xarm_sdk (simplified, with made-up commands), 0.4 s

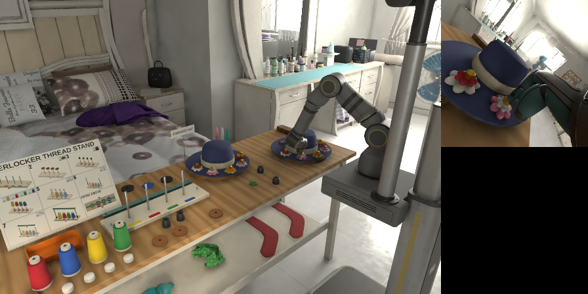R 483 -85 66, 19 -35 -92, 22 -89 39, 0, tips 18 37 67, 14 41 105, 5 37 62. Base. Camera -484 1195 784, 72 -56 -40, -62 -78 -2
arm.set_servo_cartesian([482.8, -85.1, 66.4, 156.9, -5.5, 16.1])
arm.set_gripper_position(0)
arm.move_thumb(17.9, 37.0, 67.4)
arm.move_index(14.3, 41.1, 104.8)
arm.move_middle(5.2, 37.0, 62.1)
base.move(0.0, 0.0, 0.0)

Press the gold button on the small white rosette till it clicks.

arm.set_servo_cartesian([503.6, -77.7, 93.6, 157.9, -5.0, 16.0])
arm.move_thumb(17.8, 37.8, 68.0)
arm.move_index(14.3, 37.9, 103.7)
arm.move_middle(5.2, 37.0, 62.0)
